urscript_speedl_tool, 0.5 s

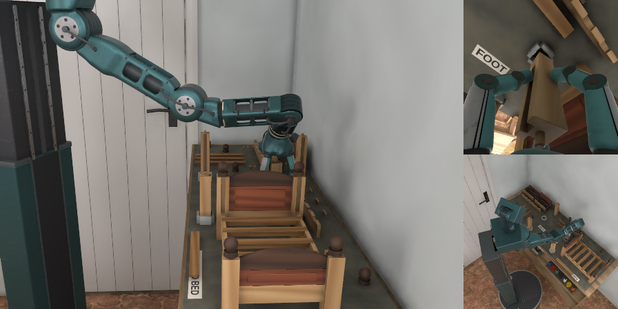R 132 449 1161, 0 100 0, 31 0 -95, 31, tips 0 -21 151, 21 12 151, -22 13 152. Base. Camera 580, 1 30 95, 100 -2 0

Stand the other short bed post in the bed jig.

speedl(in_tool([0.004, -0.004, 0.022, 0.05, 0.00, 0.37]), a=5)
rq_move(227)
set_thumb([0.000, 0.000, 0.000])
set_index([0.000, 0.000, 0.000])
set_middle([0.000, 0.000, 0.000])
set_base([0.000, 0.000, 0.000])
